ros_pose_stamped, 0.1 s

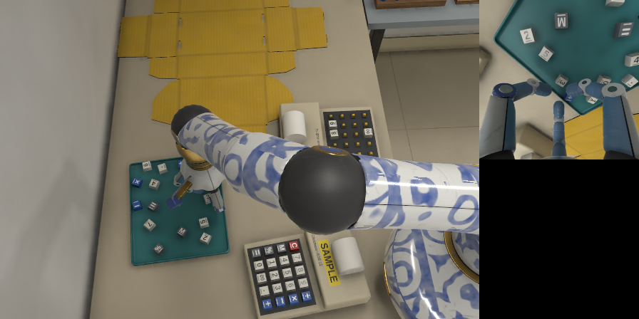R 537 -183 41, -1 0 -100, 38 -93 -1, 26, tips 0 -21 133, 18 10 133, -18 10 133. Base. Camera 453 251 974, 2 -48 -88, -100 4 -4
pose: {position: {x: 0.5367, y: -0.1826, z: 0.0412}, orientation: {x: -0.981, y: -0.193, z: 0.006, w: 0.002}}
gripper: {position: 0.0256}
thumb: {thumb_x: 0.0000, thumb_y: -0.0210, thumb_z: 0.1327}
index: {index_x: 0.0179, index_y: 0.0102, index_z: 0.1325}
middle: {middle_x: -0.0182, middle_y: 0.0101, middle_z: 0.1325}
base: {forward: 0.0000, left: 0.0000, turn_left: 0.000}

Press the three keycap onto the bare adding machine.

pose: {position: {x: 0.5436, y: -0.1821, z: 0.0296}, orientation: {x: -0.986, y: -0.168, z: -0.002, w: -0.002}}
gripper: {position: 0.0258}
thumb: {thumb_x: 0.0000, thumb_y: -0.0211, thumb_z: 0.1327}
index: {index_x: 0.0184, index_y: 0.0106, index_z: 0.1326}
middle: {middle_x: -0.0187, middle_y: 0.0108, middle_z: 0.1325}
base: {forward: 0.0000, left: -0.0001, turn_left: 0.000}
